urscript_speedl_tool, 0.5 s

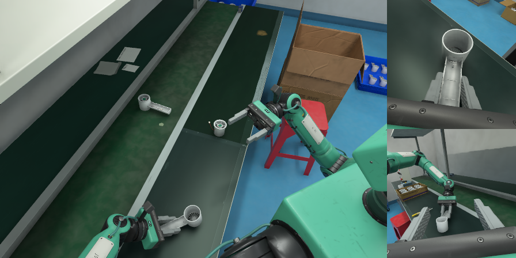R 164 619 552, -83 6 -56, -56 -6 82, 80. L -46 854 338, 75 58 32, 40 0 -92, 31. Camera 878, 2 75 67, 100 -2 0

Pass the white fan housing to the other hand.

speedl(in_tool([-0.007, 0.009, 0.006, 0.04, 0.00, 0.04]), a=5) # right
rq_move(70) # right
speedl(in_tool([0.071, -0.003, -0.050, 0.01, 0.04, -0.05]), a=5) # left
rq_move(255) # left
